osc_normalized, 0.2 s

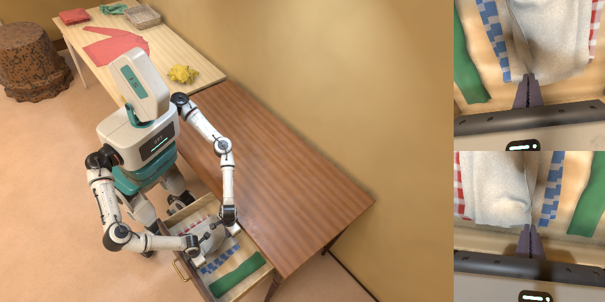R 497 -189 664, 0 7 -100, 96 -29 -2, 2. L 536 17 671, 0 5 -100, -96 28 1, 2. Base. Camera 874 -540 2118, -36 53 -77, 80 59 3

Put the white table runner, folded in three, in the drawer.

[0.007, 0.000, -0.001, 0.000, 0.000, 0.000, 0.84, 0.007, -0.001, 0.001, 0.000, 0.000, 0.000, 0.73, 0.000, 0.000, 0.000]
